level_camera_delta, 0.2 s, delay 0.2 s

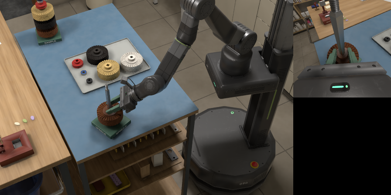R -179 1316 1138, -82 57 -3, -4 0 100, 35. Base. Camera 1428, -1 74 67, 100 2 0

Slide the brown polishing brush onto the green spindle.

R502519498500499499490 B500500500
